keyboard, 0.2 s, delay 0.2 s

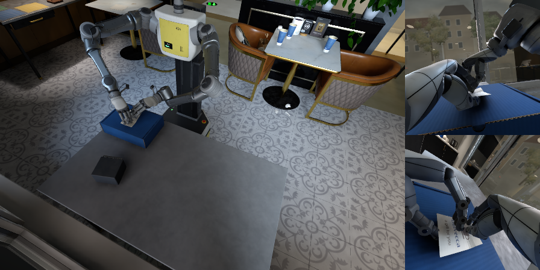R -383 844 813, 14 96 -22, 51 -26 -82, 0, tips 17 44 134, 25 60 136, 7 61 136, -11 61 131. L -362 834 877, -72 60 -36, 15 64 76, 22, tips 15 -29 134, 25 -68 135, 6 -68 135, -12 -68 131. Base. Camera 947, 5 76 65, 100 -6 0

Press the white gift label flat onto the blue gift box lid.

R> z13 thumb 0 -1 0 L> r1 x1 thumb 0 -3 0
